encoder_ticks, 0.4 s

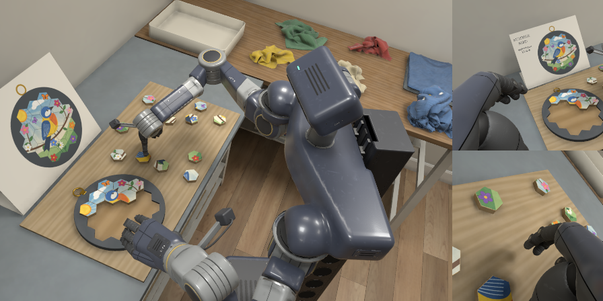R joints 48 87 -102 94 59 -105 134, 473 -333 68, 0 -1 -100, 4 -100 1, 82, tips 15 -2 125, 24 95 126, 6 95 126, -10 40 66, -22 39 60. L joints 62 76 -23 108 105 -102 28, 377 216 384, -2 -50 -87, -89 41 -21, 96, tips 15 12 123, 21 -106 124, 4 -106 125, -13 -107 122, -28 -104 102. Torso joints 528. Base. Camera 345 646 1122, -11 -67 -73, -99 2 13
2598,3037,886,3123,2724,856,3575,82,15,-2,125,24,95,126,6,95,126,-10,40,66,-22,39,60,2756,2911,1782,3272,3245,889,2372,96,15,12,123,21,-106,124,4,-106,125,-13,-107,122,-28,-104,102,528,0,0,2048

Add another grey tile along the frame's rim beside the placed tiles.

2687,3110,821,3004,2903,868,3714,82,15,-1,125,24,96,126,6,95,126,-10,40,66,-21,39,60,2755,2912,1783,3270,3244,889,2372,96,15,12,123,21,-106,124,4,-106,125,-13,-107,122,-28,-104,102,528,0,0,2048
